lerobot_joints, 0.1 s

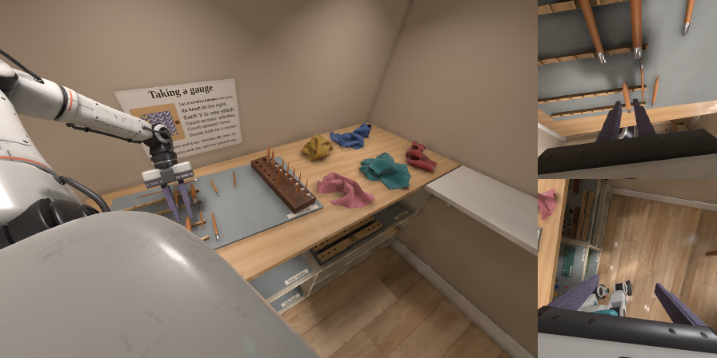R joints 6 114 34 134 -50 91 -109, 274 -280 331, 15 3 -99, -29 -95 -8, 128. L joints 6 112 -51 95 -40 70 37, 212 499 73, -20 -46 -86, 92 -39 0, 27. Torso joints 387. Base. Head 42 41. Camera 132 57 544, 56 51 -66, 67 -74 0
{"right_j1.pos": 6.2, "right_j2.pos": 114.3, "right_j3.pos": 33.9, "right_j4.pos": 134.3, "right_j5.pos": -50.0, "right_j6.pos": 91.4, "right_j7.pos": -109.1, "right_grip.pos": 100, "left_j1.pos": 6.4, "left_j2.pos": 111.9, "left_j3.pos": -51.3, "left_j4.pos": 94.6, "left_j5.pos": -40.3, "left_j6.pos": 69.6, "left_j7.pos": 37.0, "left_grip.pos": 21, "t1.pos": 387.3, "forward.pos": 0.0, "left.pos": 0.0, "turn_left.pos": 0.0, "pan.pos": 42.4, "tilt.pos": 41.2}

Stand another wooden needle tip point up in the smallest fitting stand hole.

{"right_j1.pos": 6.2, "right_j2.pos": 114.3, "right_j3.pos": 33.9, "right_j4.pos": 134.3, "right_j5.pos": -50.0, "right_j6.pos": 91.4, "right_j7.pos": -109.1, "right_grip.pos": 100, "left_j1.pos": 6.3, "left_j2.pos": 111.7, "left_j3.pos": -51.3, "left_j4.pos": 94.9, "left_j5.pos": -40.5, "left_j6.pos": 69.3, "left_j7.pos": 37.1, "left_grip.pos": 21, "t1.pos": 387.3, "forward.pos": 0.0, "left.pos": 0.0, "turn_left.pos": 0.0, "pan.pos": 42.3, "tilt.pos": 41.2}
